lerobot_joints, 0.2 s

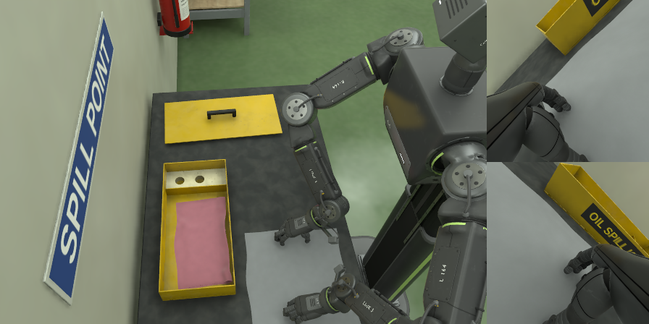R joints 62 -2 -127 93 21 -81 127, 351 72 12, 1 0 -100, 100 -1 1, 71, tips 13 -5 104, 18 72 105, 3 86 105, -10 62 102, -23 76 92. L joints 58 64 -124 113 -15 -48 114, 355 282 11, 2 0 -100, -100 2 -2, 74, tips 12 8 104, 17 -75 105, 3 -84 105, -10 -61 102, -23 -58 92. Torso joints 895. Base. Camera 552 603 1152, -5 -60 -80, -100 7 1
{"right_j1.pos": 61.6, "right_j2.pos": -2.4, "right_j3.pos": -127.0, "right_j4.pos": 93.0, "right_j5.pos": 20.7, "right_j6.pos": -80.8, "right_j7.pos": 126.8, "right_grip.pos": 88, "right_thumb_x.pos": 12.5, "right_thumb_y.pos": -4.7, "right_thumb_z.pos": 104.1, "right_index_x.pos": 18.1, "right_index_y.pos": 72.2, "right_index_z.pos": 105.2, "right_middle_x.pos": 3.2, "right_middle_y.pos": 85.6, "right_middle_z.pos": 105.0, "right_ring_x.pos": -10.0, "right_ring_y.pos": 61.9, "right_ring_z.pos": 102.3, "right_little_x.pos": -23.5, "right_little_y.pos": 75.7, "right_little_z.pos": 91.5, "left_j1.pos": 58.0, "left_j2.pos": 64.3, "left_j3.pos": -124.0, "left_j4.pos": 113.4, "left_j5.pos": -15.0, "left_j6.pos": -48.1, "left_j7.pos": 113.5, "left_grip.pos": 92, "left_thumb_x.pos": 12.1, "left_thumb_y.pos": 7.5, "left_thumb_z.pos": 103.5, "left_index_x.pos": 17.5, "left_index_y.pos": -74.6, "left_index_z.pos": 105.0, "left_middle_x.pos": 3.1, "left_middle_y.pos": -84.1, "left_middle_z.pos": 104.7, "left_ring_x.pos": -10.2, "left_ring_y.pos": -60.8, "left_ring_z.pos": 102.1, "left_little_x.pos": -23.1, "left_little_y.pos": -58.3, "left_little_z.pos": 91.9, "t1.pos": 894.8, "forward.pos": 0.0, "left.pos": 0.0, "turn_left.pos": 0.0}

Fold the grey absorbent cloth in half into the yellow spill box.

{"right_j1.pos": 61.3, "right_j2.pos": -2.5, "right_j3.pos": -127.1, "right_j4.pos": 92.3, "right_j5.pos": 20.8, "right_j6.pos": -80.3, "right_j7.pos": 126.6, "right_grip.pos": 70, "right_thumb_x.pos": 12.4, "right_thumb_y.pos": -2.4, "right_thumb_z.pos": 104.6, "right_index_x.pos": 18.0, "right_index_y.pos": 67.1, "right_index_z.pos": 105.2, "right_middle_x.pos": 3.1, "right_middle_y.pos": 84.1, "right_middle_z.pos": 105.5, "right_ring_x.pos": -10.0, "right_ring_y.pos": 56.9, "right_ring_z.pos": 102.3, "right_little_x.pos": -23.4, "right_little_y.pos": 75.8, "right_little_z.pos": 91.5, "left_j1.pos": 57.9, "left_j2.pos": 64.1, "left_j3.pos": -124.1, "left_j4.pos": 113.0, "left_j5.pos": -14.7, "left_j6.pos": -47.7, "left_j7.pos": 113.6, "left_grip.pos": 71, "left_thumb_x.pos": 13.1, "left_thumb_y.pos": -7.1, "left_thumb_z.pos": 105.6, "left_index_x.pos": 17.4, "left_index_y.pos": -68.1, "left_index_z.pos": 105.0, "left_middle_x.pos": 3.1, "left_middle_y.pos": -80.2, "left_middle_z.pos": 104.7, "left_ring_x.pos": -10.2, "left_ring_y.pos": -72.6, "left_ring_z.pos": 102.1, "left_little_x.pos": -23.1, "left_little_y.pos": -74.5, "left_little_z.pos": 91.8, "t1.pos": 894.2, "forward.pos": 0.1, "left.pos": 0.2, "turn_left.pos": 0.0}
